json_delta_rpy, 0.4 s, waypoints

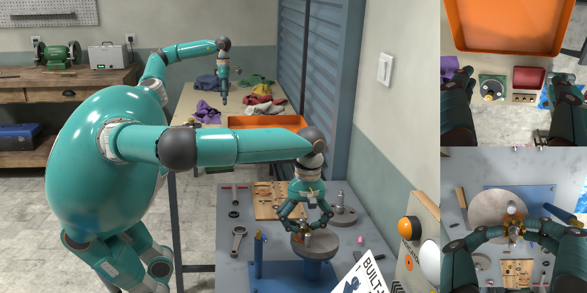R 543 -402 157, 0 -1 -100, -100 -3 0, 30, tips 0 -25 130, 12 22 131, -12 22 130. L 362 499 252, 1 0 -100, 0 -100 0, 126, tips 0 75 145, 12 -74 147, -12 -74 147. Base. Camera 344 -1220 726, 0 92 -38, 100 -1 -2

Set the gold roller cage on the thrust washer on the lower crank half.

{"right": {"position": {"x": 0.2, "y": 1.3, "z": -2.6}, "rotation": {"roll": 0.0, "pitch": -0.1, "yaw": 0.0}, "grip": 0.11, "thumb": {"thumb_x": 0.0, "thumb_y": 2.9, "thumb_z": -1.5}, "index": {"index_x": 0.0, "index_y": -2.0, "index_z": -0.6}, "middle": {"middle_x": 0.0, "middle_y": -2.0, "middle_z": -0.8}}, "left": {"position": {"x": -0.1, "y": 0.1, "z": 0.0}}, "base": {"forward": 0.1, "left": -0.2, "turn_left": 0.0}}
